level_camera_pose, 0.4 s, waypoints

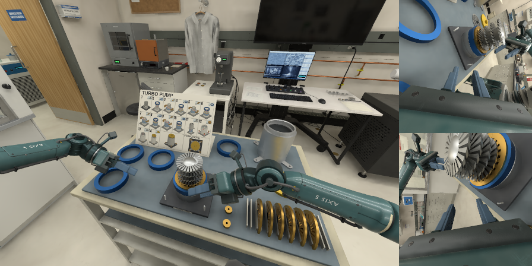R -3 404 272, -82 56 14, 56 73 39, 50. L -243 431 380, 84 53 -10, 33 -65 -68, 32. Base. Head 11 34. Camera 548, 0 57 82, 100 0 0
R499601318418556514556573539050 L439608345584553490533435432032 B500500500 E500500

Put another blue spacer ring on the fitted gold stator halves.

R481610314434573518565543563050 L423613343562578494527472408032
